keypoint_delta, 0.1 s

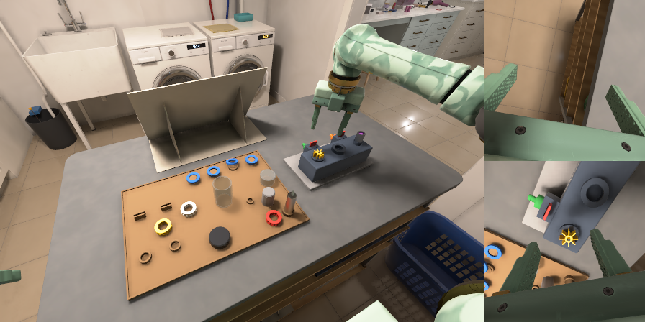R 242 356 505, 0 100 1, 92 1 -40, 62. L -493 447 117, -18 91 38, 91 0 42, 110. Base. Head -25 44. Camera 526, 0 70 72, 100 0 0

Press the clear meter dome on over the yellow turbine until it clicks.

R443527481505499507494499487 L500500500 B500500500
